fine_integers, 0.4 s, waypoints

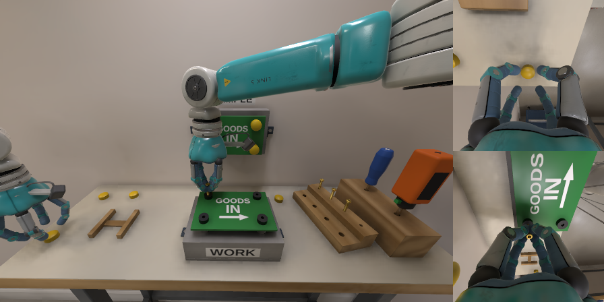R 460 43 120, -6 2 -100, -70 71 6, 0, tips 0 -5 124, 6 0 123, 0 8 123, -7 0 123. L 411 426 38, 1 0 -100, -71 -70 0, 40, tips 0 27 123, 27 0 123, 0 -27 123, -27 0 123. Base. Head 0 25. Camera 168 0 347, 91 0 -42, 0 -100 0
46013,4299,12018,11735,-28624,-715,2,0,-509,12358,581,0,12349,0,833,12348,-718,0,12272,41075,42556,3763,28977,-12129,157,4026,0,2690,12291,2681,0,12329,0,-2676,12316,-2668,0,12339,0,0,0,0,4360

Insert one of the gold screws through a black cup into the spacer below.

45993,4301,10973,11730,-28627,-720,0,0,87,12049,-521,200,11760,100,-562,11550,156,200,11759,41069,42561,3777,28978,-12129,159,3988,0,2685,12360,2636,0,12361,0,-2623,12349,-2688,0,12340,15,0,3,-13,4358
